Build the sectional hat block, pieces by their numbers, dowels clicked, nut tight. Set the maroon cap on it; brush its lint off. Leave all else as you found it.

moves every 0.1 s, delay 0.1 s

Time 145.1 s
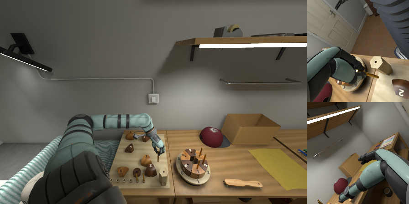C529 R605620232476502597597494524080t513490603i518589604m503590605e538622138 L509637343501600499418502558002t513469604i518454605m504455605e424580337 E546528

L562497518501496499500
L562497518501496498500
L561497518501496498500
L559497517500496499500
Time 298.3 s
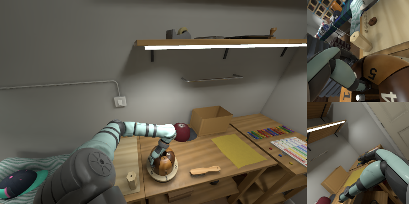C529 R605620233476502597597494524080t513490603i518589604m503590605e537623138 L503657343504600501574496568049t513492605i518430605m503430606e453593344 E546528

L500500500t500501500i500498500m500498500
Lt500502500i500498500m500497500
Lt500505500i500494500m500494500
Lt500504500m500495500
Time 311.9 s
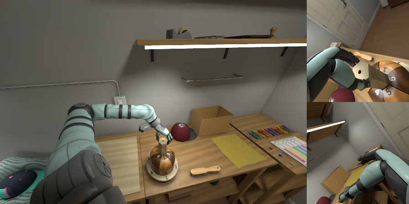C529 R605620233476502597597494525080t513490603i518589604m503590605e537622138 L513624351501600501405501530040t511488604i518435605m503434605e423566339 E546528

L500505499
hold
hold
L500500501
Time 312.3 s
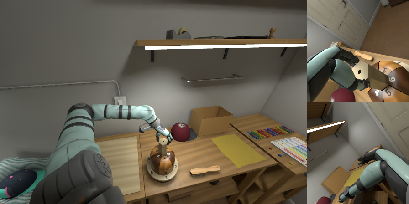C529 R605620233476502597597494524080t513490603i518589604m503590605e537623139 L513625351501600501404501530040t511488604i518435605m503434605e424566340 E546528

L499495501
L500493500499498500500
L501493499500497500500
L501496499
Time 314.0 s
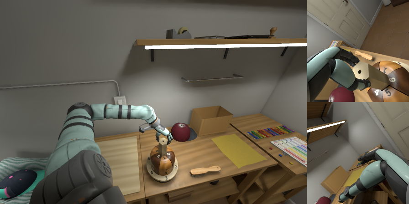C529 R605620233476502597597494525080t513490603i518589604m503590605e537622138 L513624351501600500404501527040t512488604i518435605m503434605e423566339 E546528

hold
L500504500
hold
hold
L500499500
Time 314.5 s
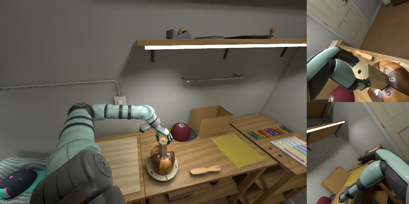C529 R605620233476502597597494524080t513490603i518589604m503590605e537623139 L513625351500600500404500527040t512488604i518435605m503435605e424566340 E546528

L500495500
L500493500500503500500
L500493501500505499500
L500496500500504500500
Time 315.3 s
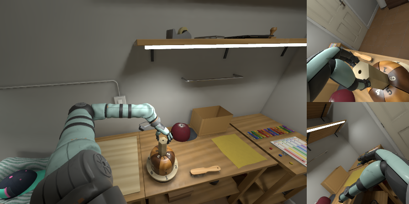C529 R605620233476502597597494525080t513490603i518589604m503590605e537622138 L513624351500600500405500532040t512488604i518435605m503435605e424566339 E546528

hold
L500501499
L500504499
L501504499
L500505499
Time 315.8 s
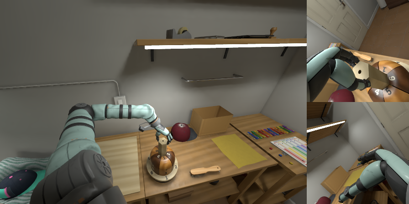C529 R605620233476502597597494524080t513490603i518589604m503590605e537622138 L513624351501600500405500532040t512488604i518435605m503435605e424567339 E546528

hold
L499504500500500500500
hold
hold
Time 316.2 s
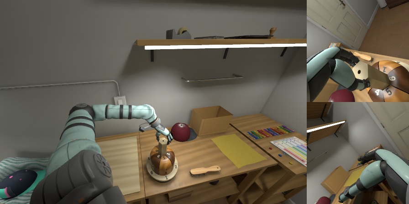C529 R605620233476502597597494524080t513490603i518589604m503590605e537623139 L513625352501600500405500532040t511488604i518435605m503434605e424567340 E546528

L499499499
L499495499
L499493499500497500500
L499493499500495500500
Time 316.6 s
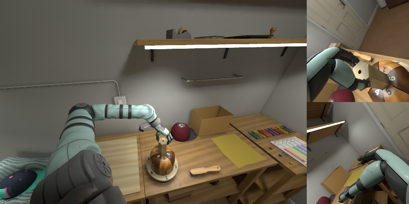C529 R605620233476502597597494525080t513490603i518589604m503590605e537622138 L513624351500600500405500532040t512488604i518435605m503434605e424566339 E546528

hold
L500499499500499500500
L500501499
L500501499
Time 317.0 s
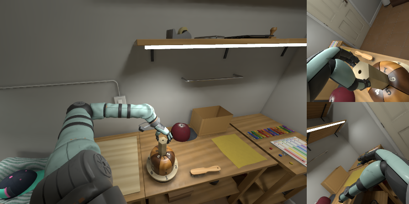C529 R605620233476502597597494525080t513490603i518589604m503590605e537622138 L513623351500600500404500527040t512488604i518435605m503434605e423565339 E546528

hold
hold
hold
L500500500
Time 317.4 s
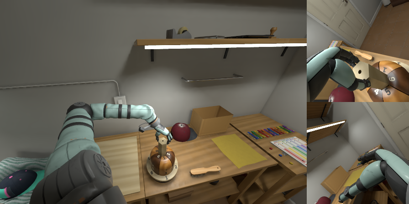C529 R605620233476502597597494525080t513490603i518589604m503590605e537622138 L513624351500600500404500527040t512488604i518435605m503434605e423565339 E546528

L500503500
L500504499
L500505499500500500500
hold
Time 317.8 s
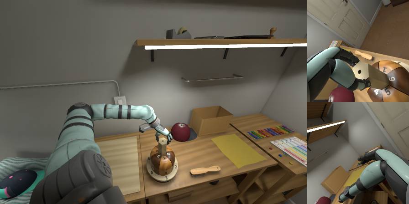C529 R605620233476502597597494524080t513490603i518589604m503590605e537623139 L513625351501600500404501527040t512488604i518435605m503435605e423566339 E546528

hold
hold
L500500500
L500495500
L500493501500503500500
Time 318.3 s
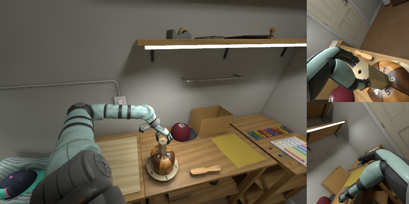C529 R605620233476502597597494524080t513490603i518589604m503590605e537622138 L513624351500600500404500527040t512488604i518435605m503435605e423566339 E546528

L500493500500505500500
L501496499
L501499499500501500500
L500501499
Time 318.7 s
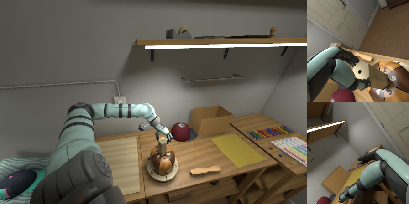C529 R605620233476502597597494525080t513490603i518589604m503590605e537622138 L513623351500600500405500532040t512488604i518435605m503435605e424566339 E546528

hold
hold
hold
L500501499
L500504499
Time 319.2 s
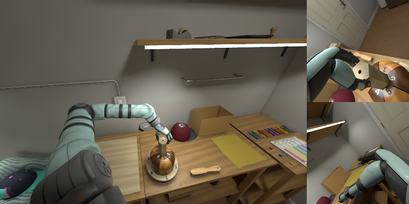C529 R605620233476502597597494525080t513490603i518589604m503590605e537622138 L513624351501600500405501532040t512488604i518435605m503435605e424566339 E546528

L500504500
L500504500
hold
L500499499501501500500
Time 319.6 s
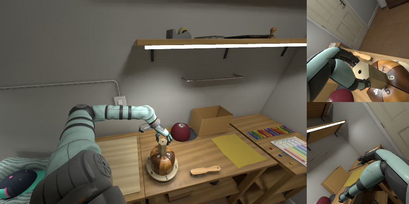C529 R605620233476502597597494524080t513490603i518589604m503590605e537622138 L513626351501600500405501532040t512488604i518435605m503435605e424568339 E546528

hold
hold
hold
L500507499500499501500
L501515499e502506501
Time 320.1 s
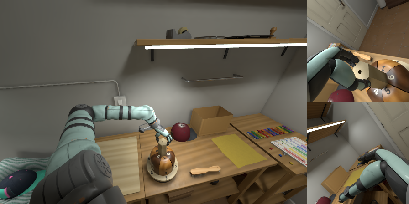C529 R605620233476502597597494524080t513490603i518589604m503590605e537622138 L513626351501600501405500533040t512488604i518435605m503435605e424568339 E546528

L501518499500499500500
L500518499500498500500
L500514499
L500508499
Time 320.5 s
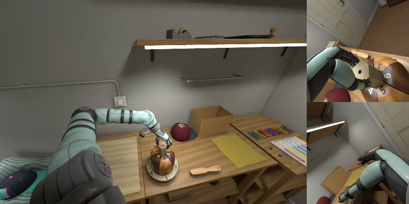C529 R605620233476502597597494525080t513490603i518589604m503590605e537622138 L513635351500600500405500530040t512488604i518435605m503435605e425572339 E546528

L500505499
L500504499501500500500
L500502499
hold
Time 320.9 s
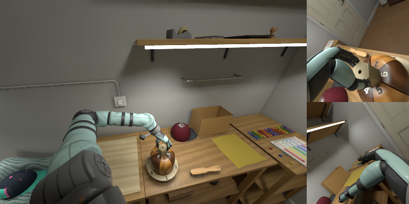C529 R605620233476502597597494524080t513490603i518589604m503590605e537622138 L513638351500600501405500530040t512488604i518435605m503435605e425574339 E546528

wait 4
L500498499
hold
hold
L500507499
L500516499
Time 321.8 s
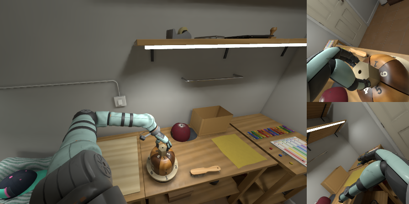C529 R605620233476502597597494524080t513490603i518589604m503590605e537623138 L513639351500600501405500530040t512488604i518435605m503435605e425574339 E546528

L500518499
L500515500t503476494i499515497m501508498
L500507500t501492499i500505499m500503499
Lt500501500i500499500m500499500
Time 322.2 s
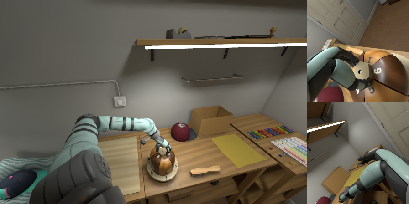C529 R605620233476502597597494524080t513490603i518589604m503590605e537622138 L513647351500600501405500530041t513488604i517435605m503434605e426580338 E546528

L500498499i500499500
Lt500502500i500498500m500498500
Lt500502500i500498500m500498500
Lt500506500i500494500m500494500
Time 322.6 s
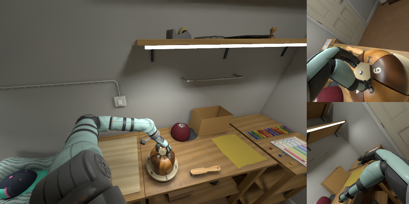C529 R605620233476502597597494525080t513490603i518589604m503590605e537622138 L513647351500600501405500530045t513491604i518433605m503432605e426580338 E546528

Lt500506500i500493500m500493500
Lt500504500i500495500m500495500
Lt500501500
hold
hold
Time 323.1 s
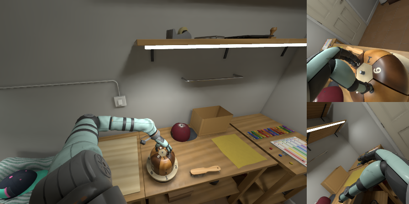C529 R605620233476502597597494524080t513490603i518589604m503590605e537623138 L513647351500600501405500530057t513496604i518426605m503426605e426580338 E546528

Le499507497
Le497522491
L500499499e497531487
Le499535485
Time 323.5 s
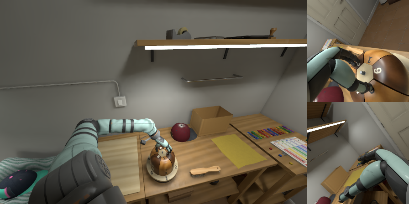C529 R605620233476502597597494525080t513490603i518589604m503590605e537623138 L513647351500600501405500530057t512496604i518426605m503426605e425585337 E546528

Le502537483
Lm501500500e505538481
L500499499e508534481
Le506521488
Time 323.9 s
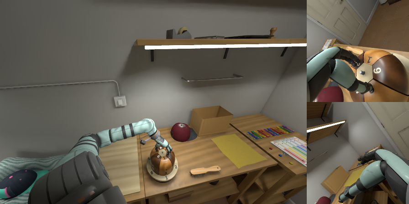C529 R605620233476502597597494525080t513490603i518589604m503590605e537623138 L513647351500600501405500530057t512496604i518426605m503426605e426601329 E546528

hold
hold
hold
hold
L496488498t500505500i500495500m500495500
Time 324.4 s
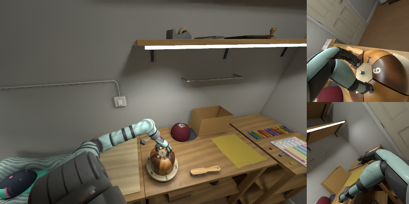C529 R605620233476502597597494525080t513490603i518589604m503590605e537623138 L513647351500600501405500530057t512496604i518426605m504426605e428606326 E546528

L488478496
L469481492500501500500
L452488487499503500500i500498500
L444497484499504500500e458486469
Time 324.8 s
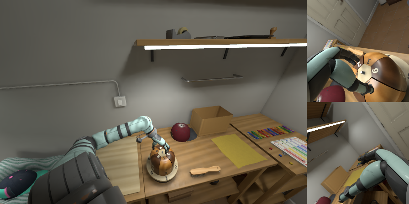C529 R605620233476502597597494525080t513490603i518589604m503590605e537623138 L506641349500600501405500530065t512500604i518422605m504422605e420601325 E546528

L442505483499504500500e461492461
L442513483499503500500e466494458
L444519485500503501500e472497458
L446525488500503501500
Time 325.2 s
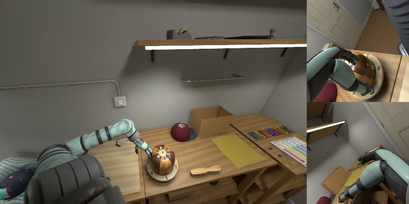C529 R605620233476502597597494525080t513490603i518589604m503590605e538623139 L481643342501600500407501535067t512501604i518421605m504421605e403596309 E546528

L448529490499503501500
L447530492499503501500
L446530493500503501500
L447530490500503501500
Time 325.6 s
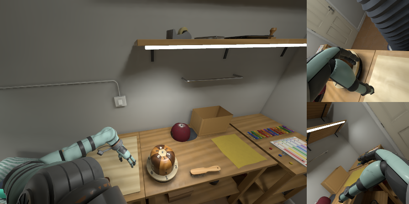C529 R605620233476502597597494525080t513490603i518589604m503590605e537623138 L457655338501600500408501540067t512501604i518421605m504421605e396597293 E546528

L449529485500503502500
L452530481500503502500
L457529479500503501500e502509477
L470526483
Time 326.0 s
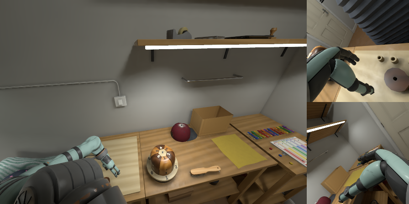C529 R605620233476502597597494525080t513490603i518589604m503590605e538623138 L434668332501600500410501544067t512501604i518421605m504421605e394598282 E546528

L484522489499501501500
L494513495
L499503499
hold
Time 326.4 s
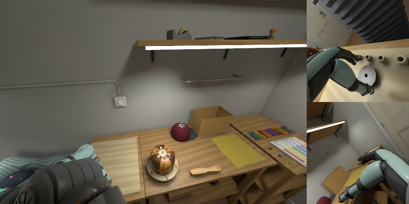C529 R605620233476502597597494524080t513490603i518589604m503590605e538623139 L425678327501600499411501546067t512501604i518421605m504421605e396602278 E546528

hold
hold
hold
L502499501
L502499502
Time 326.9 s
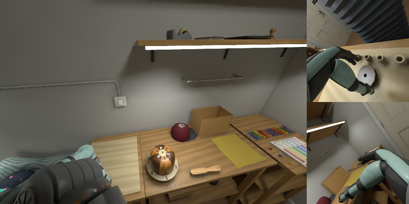C529 R605620233476502597597494524080t513490603i518589604m503590605e538623139 L425678327500600499411501546067t512501604i518421605m504421605e396602277 E546528

hold
hold
hold
L501504501501500500500
L501510502501501501500
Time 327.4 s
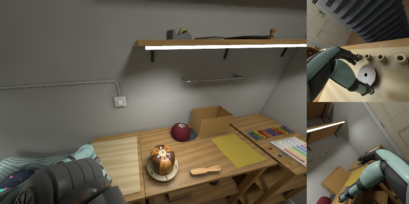C529 R605620233476502597597494524080t513490603i518589604m503590605e538623139 L425678327500600499411501546067t512501604i518421605m504421605e396602278 E546528

L502511501
L501509501500500500500
L501504501
L501500500
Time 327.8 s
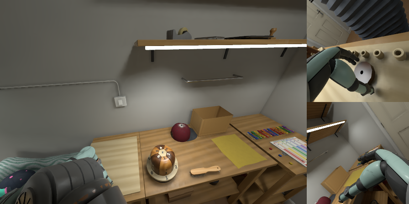C529 R605620233476502597597494524080t513490603i518589604m503590605e538623139 L425683328500600500411500546067t512501604i518421605m504421605e398606278 E546528

hold
Lt500497500i500503500m500503500
Lt500495500i500505500m500505500
Lt500495500i500505500
Lt500495500i500505500m500505500
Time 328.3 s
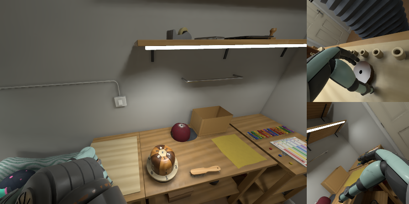C529 R605620233476502597597494524080t513490603i518589604m503590605e538623139 L425684328500600500411500546062t513499604i518423605m504423605e398606279 E546528

Lt500495500i500505500m500505500
Lt500495500i500505500m500505500
Lt500495500i500505500m500505500
Lt500496500i500505500m500505500
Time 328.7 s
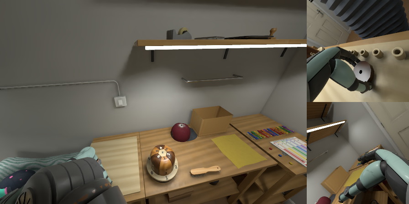C529 R605620233476502597597494524080t513490603i518589604m503590605e538623139 L425684328500600500411500546051t513493604i518429605m504429605e398606278 E546528

Lt500501500i500501500m500505500
Lt500499500m499500500
Lt501491500i500505500m500501500
Lt501482498i500510499m500503499
Lt501479497i500513498m500506498
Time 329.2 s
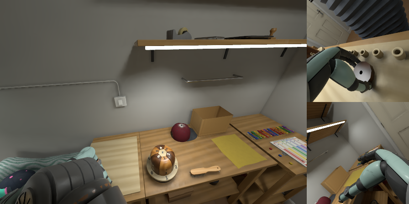C529 R605620233476502597597494524080t513490603i518589604m503590605e538623139 L425684328500600500411500546047t513492605i518431605m503432606e398606278 E546528

hold
Lt501480497i499514498m500508498
hold
hold
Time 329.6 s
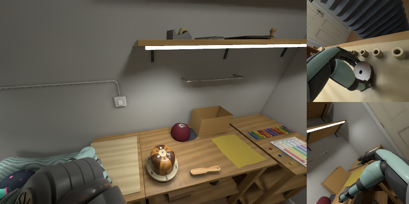C529 R605620233476502597597494524080t513490603i518589604m503590605e538623139 L425684328500600500411500546044t512490605i518432605m503433605e398606278 E546528

L504485503499497500500
L511471506498492499500
L526466513495480499500
L541465520492469499500
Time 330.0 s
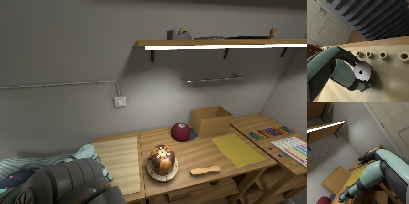C529 R605620233476502597597494524080t513490603i518589604m503590605e538623139 L427677329501600499409501541044t512490605i517432605m503433605e396603278 E546528

L549466521491464501500
L554467519491462504500e497494507
L556467513492462506500e497492510
L556466508494462508500e497489517
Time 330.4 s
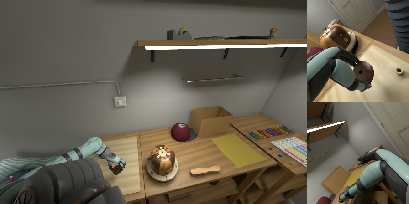C529 R605620233476502597597494524080t513490603i518589604m503590605e538623139 L448663337501599486401499490044t512490605i517432605m503433605e394598281 E546528

L556466507497462510500e502493526
L556467510500462510500e512503538
L555468513503462509500e523511548
L555471514506462508500e537515559
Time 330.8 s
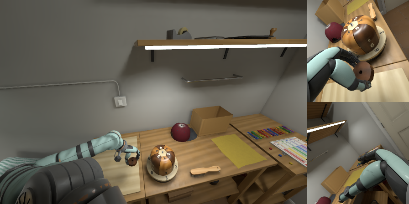C529 R605620233476502597597494524080t513490603i518589604m503590605e538623139 L472648340495598480423484438044t512490605i517432605m503433605e396596294 E546528

L554478515508461506500e551522560
L552486515509460504500e566530552
L551491514510461501500e575536537
L549494513510464499500e578538520
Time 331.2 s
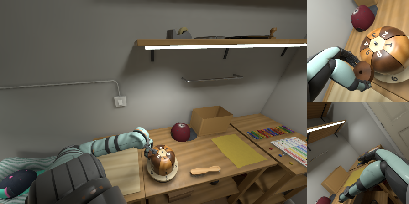C529 R605620233476502597597494524080t513490603i518589604m503590605e537623138 L495640346495599488474487404044t512490605i517432605m503433605e418606318 E546528

L539499510508472499500
L527503506506481498500
L513503502504490498500
hold
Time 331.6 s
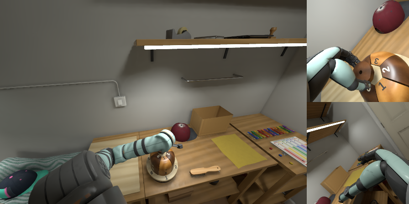C529 R605620233476502597597494524080t513490603i518589604m503590605e537623138 L512639351499600499516499401044t512490605i517432605m503433605e445619322 E546528

hold
hold
L500499500
hold
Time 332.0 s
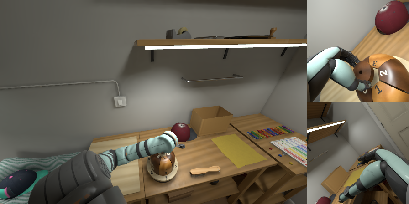C529 R605620233476502597597494524080t513490603i518589604m503590605e537623138 L513640352500600501519501402044t512490605i517432605m503433605e447620322 E546528

L500502500499499500500
L499508500499498499500
L499508500
L499503501
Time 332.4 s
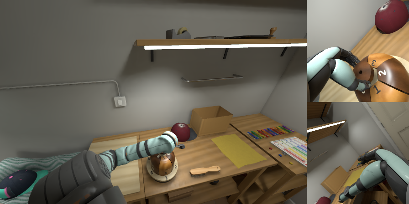C529 R605620233476502597597494524080t513490603i518589604m503590605e537623138 L513642352500600500520500402044t512490605i517432605m503433605e446620322 E546528

hold
L500499500
hold
L500500499
L500502498500499499500
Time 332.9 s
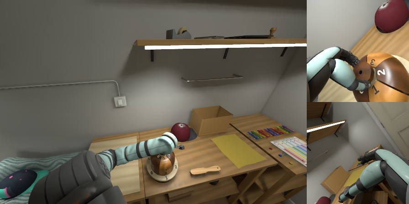C529 R605620233476502597597494524080t513490603i518589604m503590605e537623138 L513643352501600500521500402044t512490605i517432605m503433605e446620322 E546528

L499505499
L499506499
L500504499
hold
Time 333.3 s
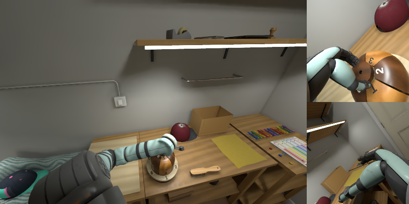C529 R605620233476502597597494524080t513490603i518589604m503590605e537623138 L513645352502600500522500402044t512490605i517432605m503433605e445620322 E546528

hold
hold
L500501499500511500500
L500501499500524500500
L500501499499535500500
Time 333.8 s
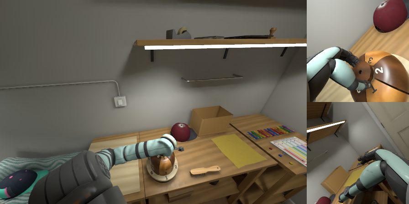C529 R605620233476502597597494524080t513490603i518589604m503590605e537623139 L513646352501600500515500401044t512490605i517432605m503433605e442617324 E546528

L500501499499544500500
L500501499499548500500
L500501499499549499500e470451510
L500501499499549499500
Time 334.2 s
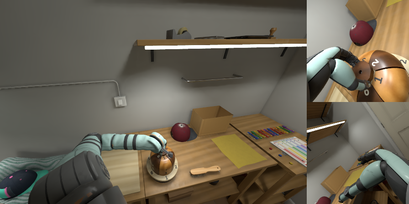C529 R605620233476502597597494525080t513490603i518589604m503590605e537623139 L513646352500600499455499411044t512490605i517432605m503433605e428599331 E546528

L499501498500548500500
L499501498499547500500
L499501499499546500500
L499501500500545499500
